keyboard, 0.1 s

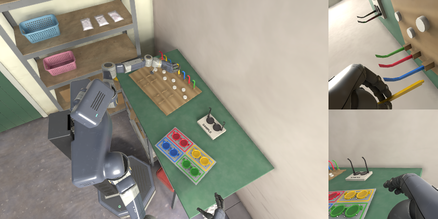R 226 1143 186, -30 59 75, 80 -27 53, 96, tips 15 -12 123, 21 106 124, 4 106 125, -13 107 122, -28 104 102. L 108 1124 1140, 84 23 49, -51 0 86, 2, tips 15 -36 124, 23 -54 125, 6 -52 125, -10 -40 63, -22 -39 57. Base. Camera 1274, 0 83 55, 100 0 0

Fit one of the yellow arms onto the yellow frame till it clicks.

L> d3 r2 s23 x2
